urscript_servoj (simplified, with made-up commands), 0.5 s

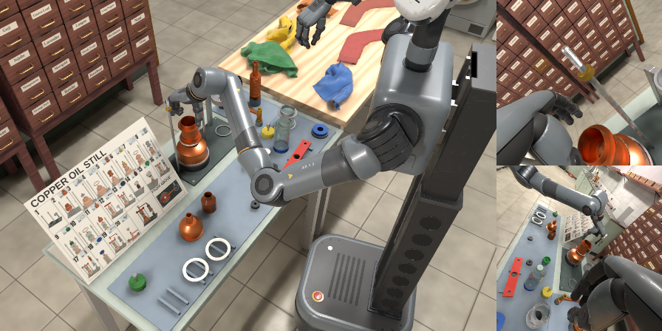R joints 51 145 -44 144 156 -42 -43, 365 -296 1119, 0 0 -100, 67 74 0, 9, tips 17 34 123, 25 60 124, 6 59 125, -13 40 67. L joints 48 23 -40 91 25 -78 35, 673 35 992, 5 5 -100, -96 29 -3, 78, tips 17 1 123, 28 -94 125, 6 -94 125, -13 -40 67. Torso joints 685. Base. Camera 141 992 1956, 22 -63 -74, -95 -32 0
right: servoj([0.8893, 2.5294, -0.7717, 2.5069, 2.7201, -0.7390, -0.7553])
right: rq_move(230)
right: set_thumb([0.017, 0.034, 0.123])
right: set_index([0.025, 0.060, 0.124])
right: set_middle([0.006, 0.059, 0.125])
right: set_ring([-0.013, 0.040, 0.067])
left: servoj([0.8356, 0.4085, -0.6998, 1.5797, 0.4425, -1.3663, 0.6061])
left: rq_move(47)
left: set_thumb([0.017, 0.001, 0.123])
left: set_index([0.028, -0.094, 0.125])
left: set_middle([0.006, -0.094, 0.125])
left: set_ring([-0.013, -0.040, 0.067])
set_torso([0.685])
set_base([0.000, 0.000, 0.0000])

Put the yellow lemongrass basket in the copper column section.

right: servoj([0.8886, 2.5282, -0.7726, 2.5055, 2.7197, -0.7392, -0.7562])
right: rq_move(231)
right: set_thumb([0.017, 0.033, 0.123])
right: set_index([0.025, 0.060, 0.125])
right: set_ring([-0.013, 0.040, 0.066])
left: servoj([0.7882, 0.4428, -0.6523, 1.8990, 0.4281, -1.6292, 0.6995])
left: rq_move(143)
left: set_thumb([0.017, -0.020, 0.123])
left: set_index([0.026, -0.074, 0.125])
left: set_middle([0.006, -0.075, 0.125])
set_base([0.000, 0.000, 0.0003])
